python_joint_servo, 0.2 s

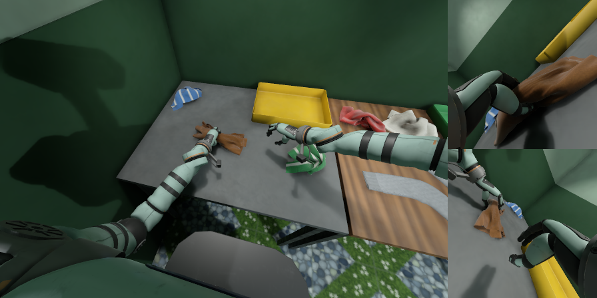R joints 79 50 -97 90 10 -3 78, 559 -57 882, 22 31 -93, 53 76 38, 31, tips 13 18 104, 18 61 105, 3 61 105. L joints 14 14 -16 94 -11 -34 45, 568 178 811, 58 -4 -81, -81 6 -59, 19, tips 12 -24 104, 18 -55 105, 3 -55 105. Torso joints 265. Base. Head 14 49. Camera 121 19 1382, 56 16 -81, 25 -97 -3
right.servo_j([1.381, 0.874, -1.688, 1.574, 0.179, -0.060, 1.361])
right.gripper.move(0.031)
right.move_thumb(0.013, 0.018, 0.104)
right.move_index(0.018, 0.061, 0.105)
right.move_middle(0.003, 0.061, 0.105)
left.servo_j([0.240, 0.242, -0.287, 1.637, -0.188, -0.586, 0.784])
left.gripper.move(0.019)
left.move_thumb(0.012, -0.024, 0.104)
left.move_index(0.018, -0.055, 0.105)
left.move_middle(0.003, -0.055, 0.105)
torso.move(0.265)
base.move(0.000, 0.000, 0.000)
head.move(0.250, 0.848)

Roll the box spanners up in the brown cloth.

left.servo_j([0.240, 0.243, -0.287, 1.639, -0.187, -0.587, 0.784])
left.gripper.move(0.017)
left.move_thumb(0.013, -0.025, 0.105)
left.move_index(0.018, -0.055, 0.106)
head.move(0.248, 0.848)
